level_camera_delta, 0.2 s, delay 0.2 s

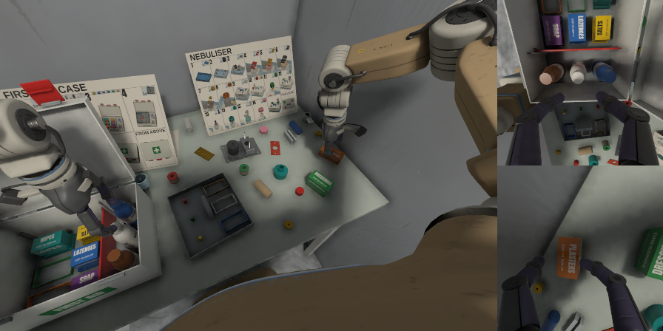R 290 507 451, 29 96 3, -59 20 -78, 55, tips 0 -65 147, 0 7 146. L -294 393 170, 0 100 0, -38 0 92, 49, tips 0 33 146, 0 -32 146. Base. Camera 566, 0 80 61, 100 0 0

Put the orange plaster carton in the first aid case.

R501536500500499499507t500492499i500499500 L500500500500500500499t500500500i500500500
